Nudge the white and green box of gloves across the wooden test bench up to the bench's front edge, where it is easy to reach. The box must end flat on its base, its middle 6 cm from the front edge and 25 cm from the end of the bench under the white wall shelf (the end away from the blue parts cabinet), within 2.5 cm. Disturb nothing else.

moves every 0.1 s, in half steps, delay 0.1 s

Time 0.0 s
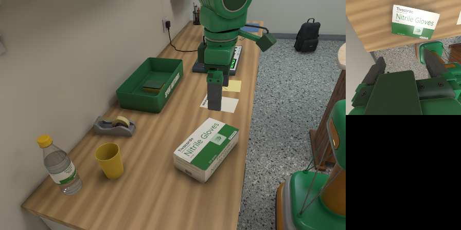C538 R522577368500600500532500595094e585497387

hold
R501504504500502500500
R502514513500508500500
R503528525500514500500
R503540535500522500500
R504552544500528500500
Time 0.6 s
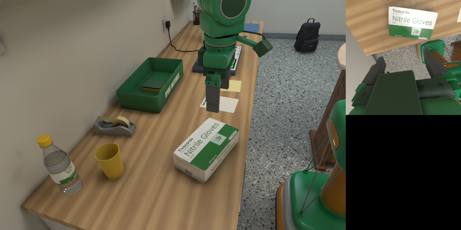C538 R522583373500600499542500591094e586498390

R508560551500530500500
R506562553501532502500
R507564554500532500500
R504560554500532500500
R507562554500532500500
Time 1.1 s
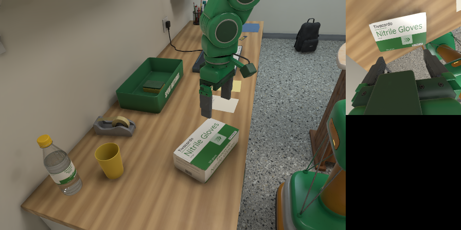C538 R524601388500600499567500574094e584503397

R508558551501532502500
R507552547501528502500
R505544538502522499500
R503528525502516499500
R499514513501508502500
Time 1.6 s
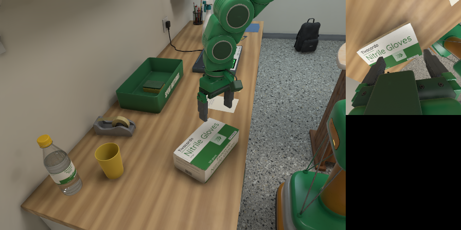C538 R525614399501600500583499556094e581508402

hold
R500500500500500500500
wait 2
R496506508
R488514518500502500500
R480526534500504500500
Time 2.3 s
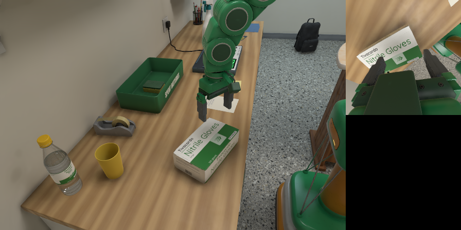C538 R525616401500600500584500555094e580510404

R469538552500504500500
R468550555500504500500
R473558544500504500500
R481564528
R491566514
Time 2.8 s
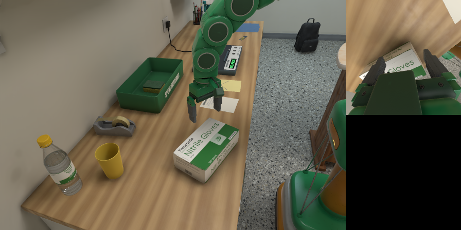C538 R517629413501600500586499551094e569520412

R497558502
R500550493
R503534480
R504516468
R505504459
